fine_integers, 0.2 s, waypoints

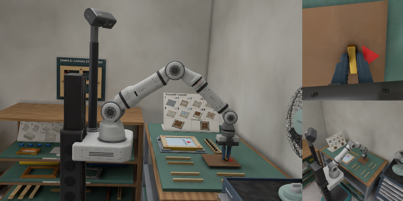R 673 -91 47, 0 1 -100, 100 5 0, 13. Base. Camera 217 -1526 567, 3 99 -16, 100 -2 5
67313,-9077,4673,-21620,-22686,-47,1329,0,0,0

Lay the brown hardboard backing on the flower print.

67319,-9085,4710,-21633,-22695,-60,622,8,0,0
